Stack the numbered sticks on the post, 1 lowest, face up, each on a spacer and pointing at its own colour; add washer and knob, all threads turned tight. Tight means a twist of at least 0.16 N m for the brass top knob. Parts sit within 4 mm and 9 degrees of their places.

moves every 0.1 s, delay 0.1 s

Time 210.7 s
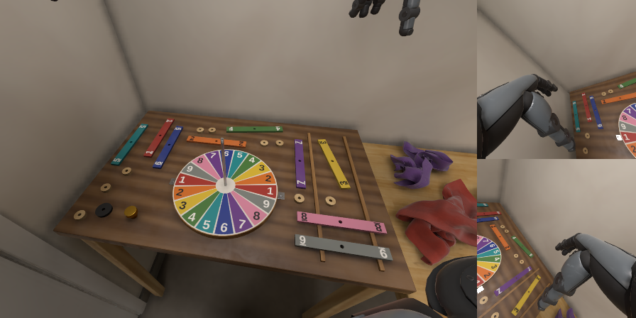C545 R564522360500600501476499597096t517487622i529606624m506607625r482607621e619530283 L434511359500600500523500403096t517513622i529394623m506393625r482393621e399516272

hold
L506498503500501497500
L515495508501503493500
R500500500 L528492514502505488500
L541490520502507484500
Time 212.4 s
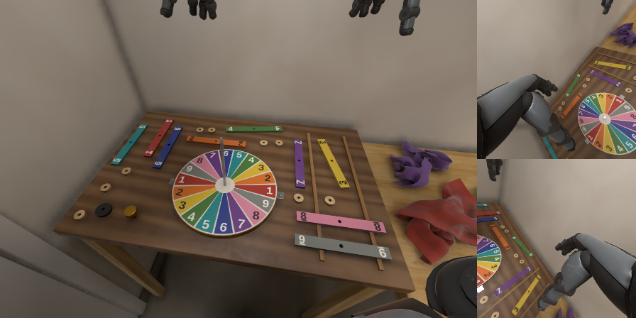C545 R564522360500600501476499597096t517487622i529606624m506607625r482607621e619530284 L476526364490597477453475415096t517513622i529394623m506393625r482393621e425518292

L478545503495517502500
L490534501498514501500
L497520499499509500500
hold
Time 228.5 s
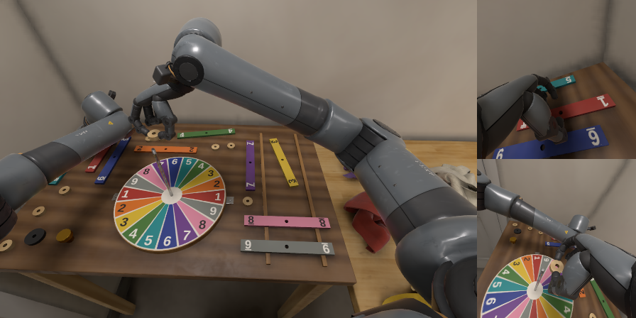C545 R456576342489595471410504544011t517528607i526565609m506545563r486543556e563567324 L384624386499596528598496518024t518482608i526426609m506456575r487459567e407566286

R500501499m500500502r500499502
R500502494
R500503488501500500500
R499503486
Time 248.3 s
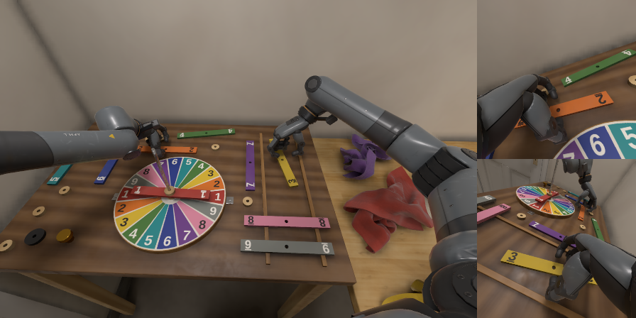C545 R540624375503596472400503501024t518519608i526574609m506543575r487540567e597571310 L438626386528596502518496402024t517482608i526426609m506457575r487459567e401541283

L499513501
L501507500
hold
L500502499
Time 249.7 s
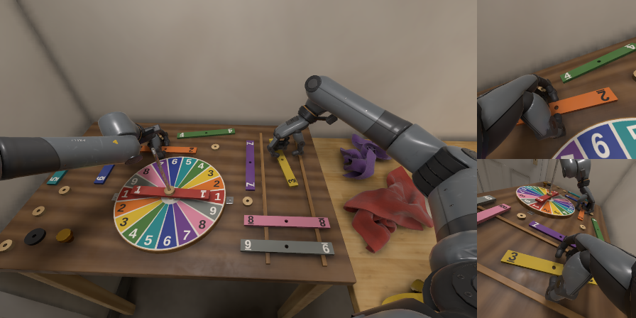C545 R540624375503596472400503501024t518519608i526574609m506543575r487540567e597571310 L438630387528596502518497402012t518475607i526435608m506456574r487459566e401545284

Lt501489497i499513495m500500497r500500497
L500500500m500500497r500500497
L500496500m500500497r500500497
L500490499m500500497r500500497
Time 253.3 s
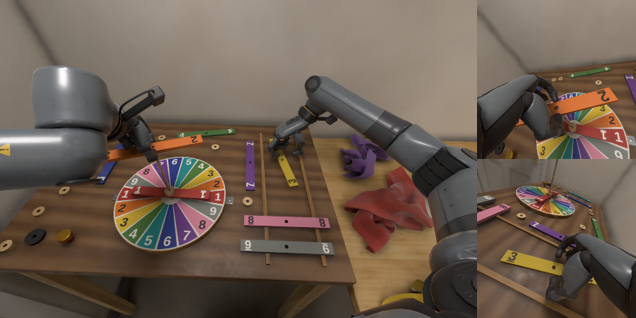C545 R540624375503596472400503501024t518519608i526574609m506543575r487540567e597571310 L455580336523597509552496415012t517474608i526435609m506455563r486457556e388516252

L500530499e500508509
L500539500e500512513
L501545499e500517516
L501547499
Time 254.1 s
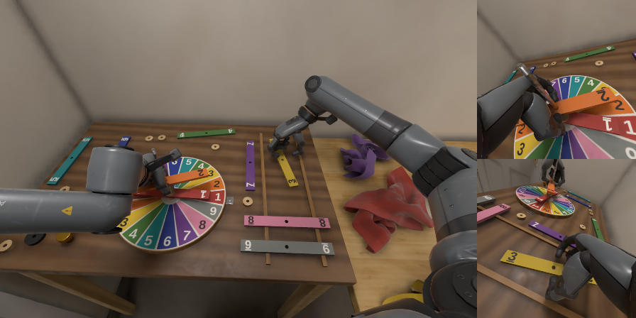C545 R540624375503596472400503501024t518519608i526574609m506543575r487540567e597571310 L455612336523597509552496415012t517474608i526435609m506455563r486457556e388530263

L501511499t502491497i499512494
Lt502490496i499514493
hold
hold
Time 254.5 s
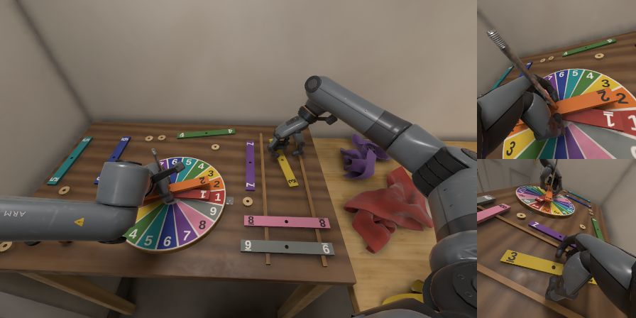C545 R540624375503596472400503501024t518519608i526574609m506543575r487540567e597571310 L455619336523597509552496415012t517474608i526435609m506455563r486457556e388533265

Lt501495498i500507497
L500499499t500501500i500501500
Li500499500
Lt500502500i500498500
Lt500503500i500498499
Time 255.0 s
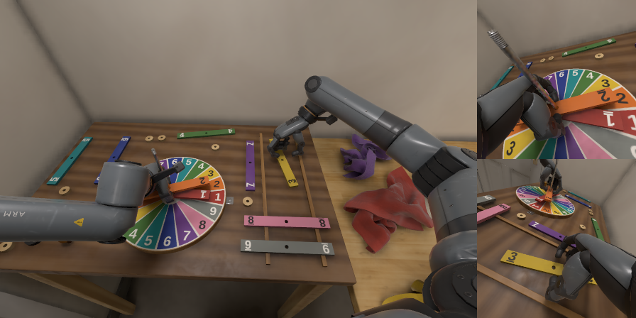C545 R540624375503596472400503501024t518519608i526574609m506543575r487540567e597571310 L455619336523597509552496415013t517474608i526434610m506455563r486457556e388533265

Lt500503500i500498500
Lt500507500i501492499m500501504r500501504
L498498499t501505500m500500506r500501505
L492492497i500495499m500500506r500501505
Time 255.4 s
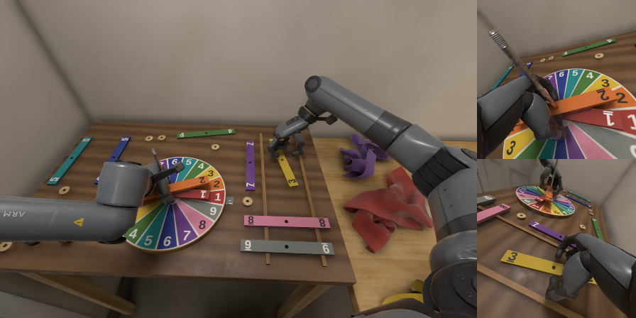C545 R540624375503596472400503501024t518519608i526574609m506543575r487540567e597571310 L455619336523597509552496415019t517478608i526430610m506455564r486458557e388533265

L483484496i500499500m500500506r500501505
L471477501m500500505r500501505
L463474512500500499500m500501504r500501504
L467477531m500500503e499488488
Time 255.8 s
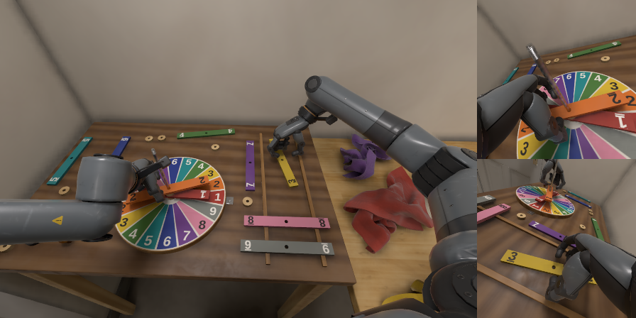C545 R540624375503596472400503501024t518519608i526574609m506543575r487540567e597571310 L448612336523597510552496415024t518482608i527425609m506456572r487459564e384529257

L476484548501500499500r500500501e507491511
L481494557501500499500m500500501r500500501e512497525
L481502559501500499500e514502530
L480509557501500499500
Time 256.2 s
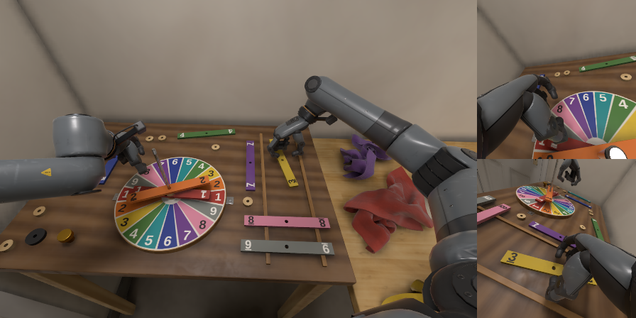C545 R540624375503596472400503501024t518519608i526574609m506543575r487540567e597571310 L436605354525596510552496415024t518482608i526426609m506456575r487460566e386526258

L480514556502500499500
L480518556
L481521555501500499500e524519536
L482524553e528523536
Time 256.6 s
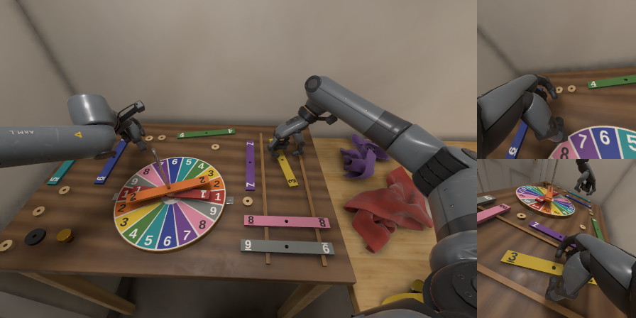C545 R540624375503596473400503501024t518519608i526574609m506543575r487540567e597571310 L427610379527596511551495414024t518482608i526426609m506456575r487460567e394531273

L484525547502500500500e528528532
L490526531e522526522
L495523515
L498515504
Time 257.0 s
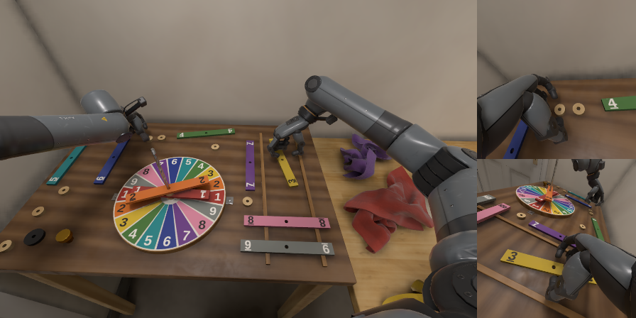C545 R540624375503596472400503501024t518519608i526574609m506543575r487540567e597571310 L421622398528595512551495414024t518482608i526426609m506456575r487460567e406543287

hold
L500501500
hold
L500502500
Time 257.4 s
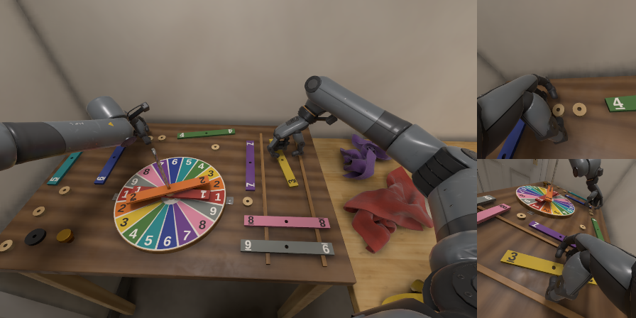C545 R540624375503596472400503501024t518519608i526574609m506543575r487540567e597572310 L420624399528595512551496414024t518482608i526426609m506456575r487460567e406545288

L499507502
L498512503501500499500
L499514503
L498513501
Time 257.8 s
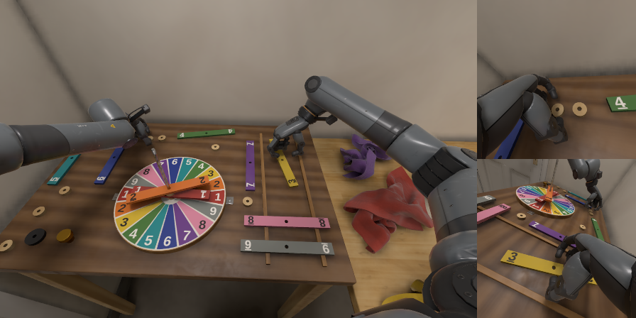C545 R540624375503596472400503501024t518519608i526574609m506543575r487540567e597572310 L420627400529595513551496414024t518482608i526426609m506456575r487460567e407547289

L500507500
hold
Lt499500500
hold
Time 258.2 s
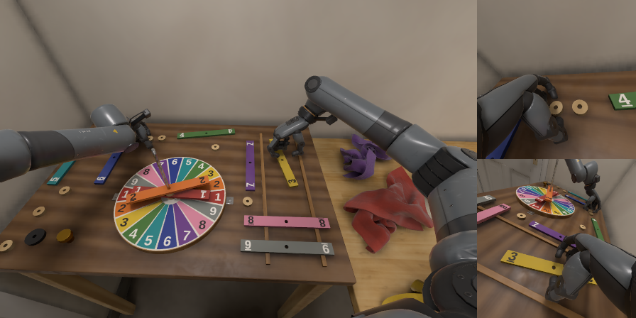C545 R540624375503596472400503501024t518519608i526574609m506543575r487540567e597572310 L419630401529595513551496414024t518482607i526426609m506456575r487460567e408550289

Lt500497500i500503500
Lt500492500i499508500
Lt500495500i500501500
Li500503499m500500498r500500499
Lt500495499i500504498m500500497r500500497
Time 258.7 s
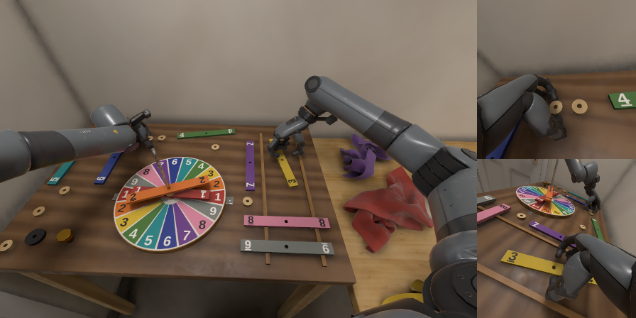C545 R540624376503596472400503501024t518519608i526574609m506543575r487540567e597572310 L420630400529595513551496414017t518477607i526430609m506456575r487460567e408549289

Lt500494499i499507498
Lt500494499m500500497r500500497
L500499500t500495499i500505499m500500497r500500497
L500497500t500495499m500500497r500500497
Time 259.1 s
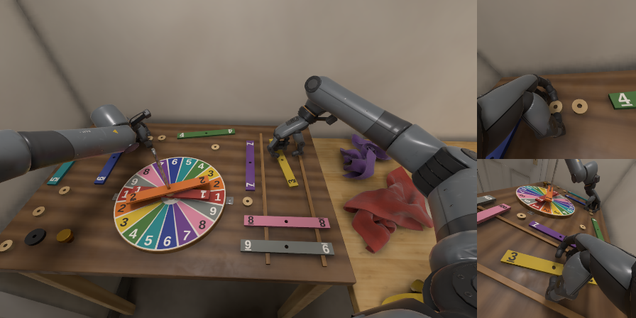C545 R540624375503596472400503501024t518519608i526574609m506543575r487540567e597572310 L420630400529595513551496414011t518473606i526435607m506456571r487460563e408550289

Lm500500497r500500497
Lt501498500i500502500m500500497r500500497
L500499500t501499500m500500497
Lm500500497r500499498
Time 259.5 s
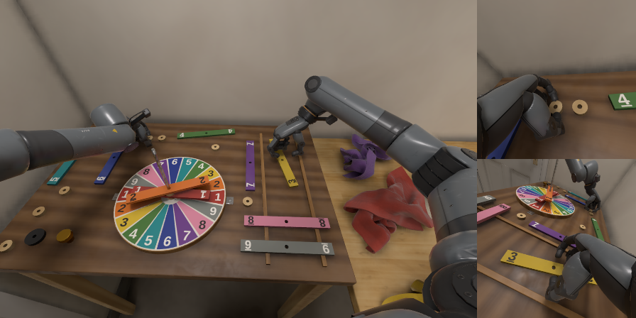C545 R540624375503596472400503501024t518519608i526574609m506543575r487540567e597571310 L420630400529595513551496414011t518472607i526434608m506456567r487459559e407549289

L500498500t500497499i500503499
L500489500
L501478497500501500500
L507467486500504500500e486472488
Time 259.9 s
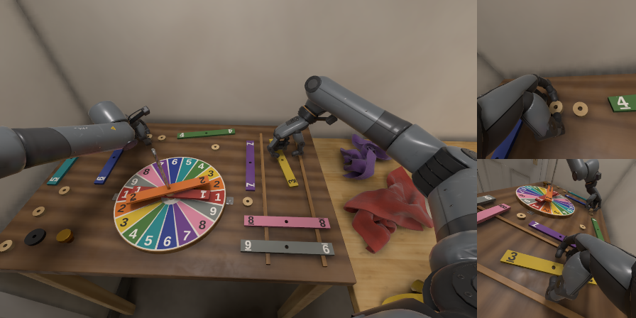C545 R540624375503596472400503501024t518519608i526574609m506543575r487540567e597571310 L420626400529595513551496414010t517472607i526435608m506456565r487459558e407548288

L512461473500508500500e479463479
L517461462500511500500i500504499m500500501
L521465456499512500500t501496499m500499500r500499500
L523467454499513500500t501495499i499505499m500499499r500499499
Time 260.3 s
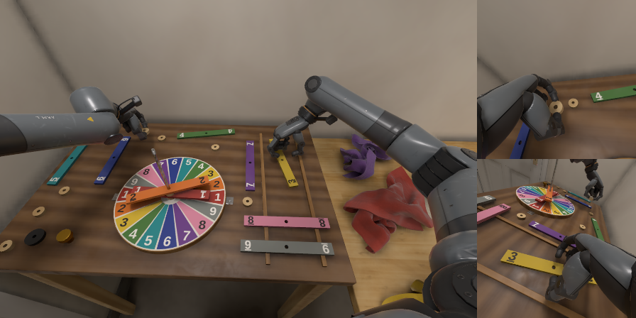C545 R540624375503596472400503501024t518519608i526574609m506543575r487540567e597572310 L427609385530595509538497408010t517472607i526435608m506456566r487458558e396532276

L523468453499514500500t501494498i499505498
L523467453499514499500i499506497e484477464
L523467453499514499500t502493498i500507497m500500499e488479465
L524468453499514500500e489483465
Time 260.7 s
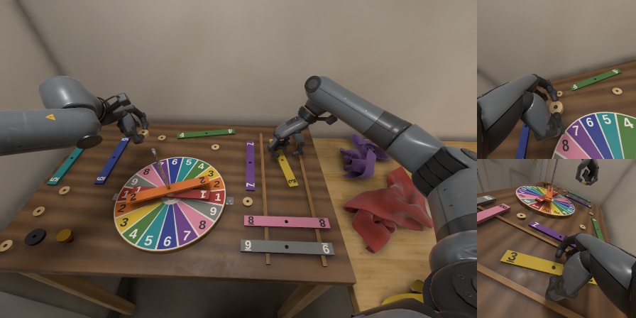C545 R540624375503596472400503501024t518519608i526574609m506543575r487540567e597572310 L437594365531595503519497402010t517472607i526435608m506455564r486458557e388522260

L524468453499514500500r500500499e490487465
L522468455499513500500e492489466
L521471457499513499500e494492468
L517477466499511499500
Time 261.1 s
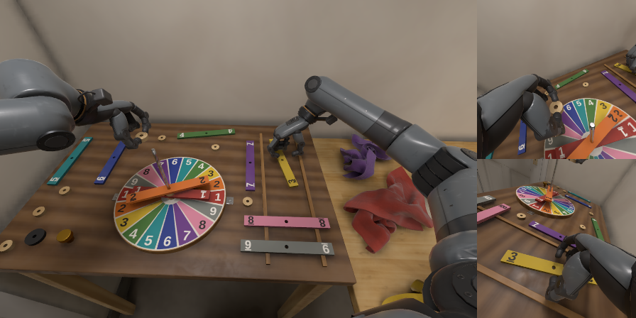C545 R540624375503596472400503501024t518519608i526574609m506543575r487540567e597571310 L445582347530595498502497400010t518472607i526435608m506455564r486458556e385518248

L512484476499507500500
L506492488499504500500
L502497497t501494498i500505497
L501500500t501497499i500503499
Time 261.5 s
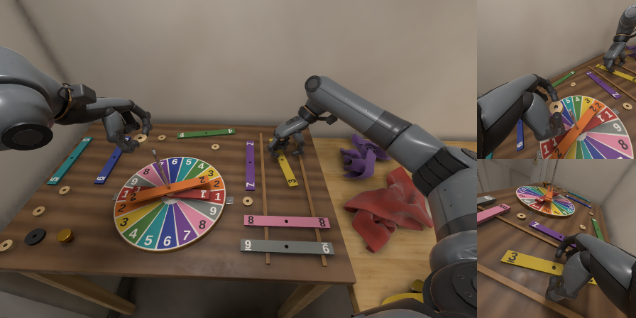C545 R540624375503596472400503501024t518519608i526574609m506543575r487540567e597571310 L450576338530595495492497400010t518472607i526435608m506455564r486458556e384517240

Lt501498499m500500501r500500501
R499501499 L501501499
R497506499 L505502497m500500502r500500502
R494512500 L511503495499500500500
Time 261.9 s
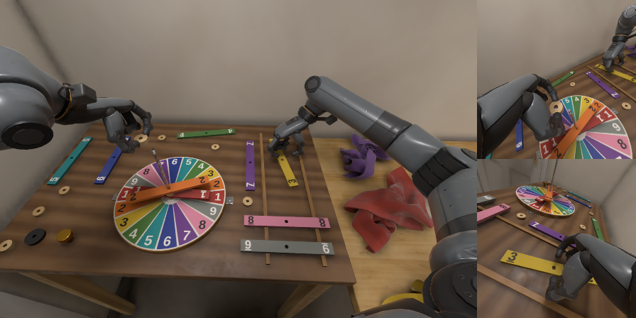C545 R540624375503596472400503501024t518519608i526574609m506543575r487540567e597572310 L450577338531595494492497400011t518473607i526435608m506455564r486458557e384517241

R495515500 L513504495
R497514500501500500500 L512504496
R499509500 L507505497
L502506498
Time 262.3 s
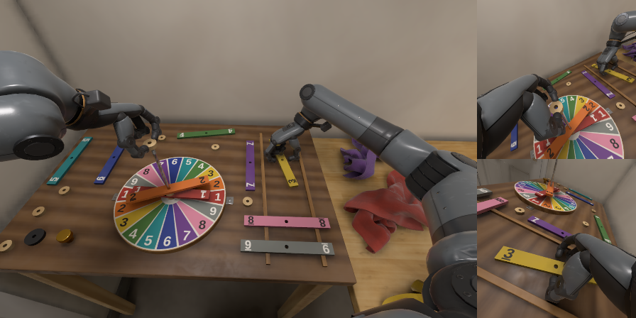C545 R538630375503596473400503501024t518519607i526574608m506543575r487540567e595574310 L455578336530595494492496400011t518473607i526435608m506455566r487458558e385517242

Rt499500500 L500506500
Ri500500501 L500505501
hold
hold
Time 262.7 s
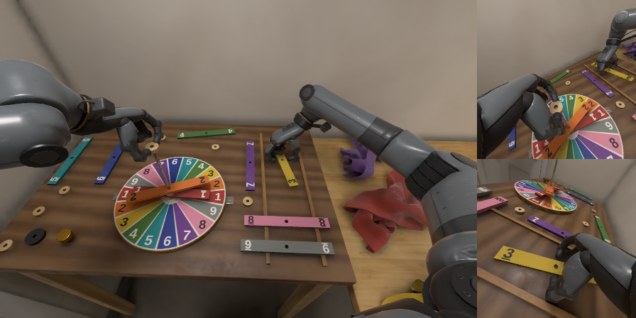C545 R538630376503596473400503501023t518519607i526573608m506543575r487540567e595574310 L456581336530595494492496400011t518473607i526435608m506455566r487458558e385517243

hold
R502502499t499505501i499495501 L500508500
R502502499499499500500t500511501i499490501 L500517500
Rt500511500i499489500 L500528500
